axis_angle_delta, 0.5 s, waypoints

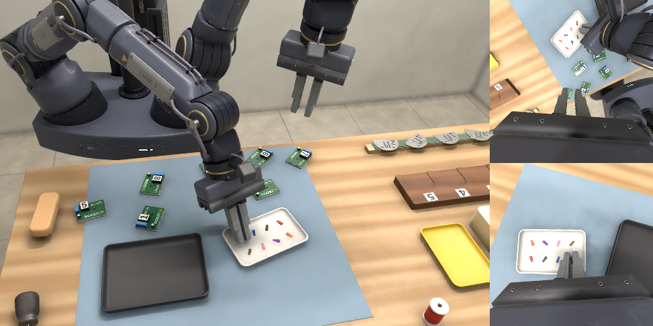R 519 298 21, 36 24 -90, 56 -83 0, 4. L 389 398 211, -1 -9 -100, -36 -93 9, 13. Camera 1014 278 636, -75 3 -67, 1 100 4

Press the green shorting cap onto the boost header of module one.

right position: -1.2 -2.1 4.5; rotation: 0.58 0.47 -0.66 34.9; gripper: 0.0
left position: 1.5 -3.5 -1.1; rotation: -0.27 -0.12 -0.96 16.0
